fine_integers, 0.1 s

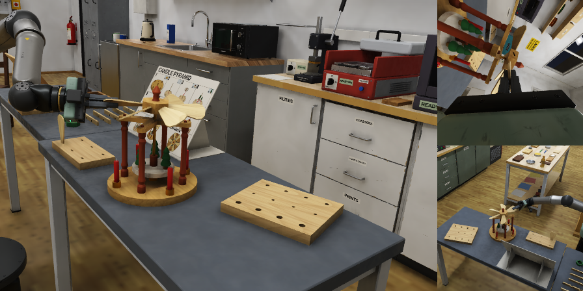R 339 -721 248, 88 -47 -5, 27 40 88, 3. Base. Camera -87 -1744 494, 58 75 -31, 80 -60 5
33945,-72059,24778,11563,11624,4442,307,0,0,0

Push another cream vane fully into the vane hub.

33271,-73548,24768,10669,12477,5572,7,0,6,0
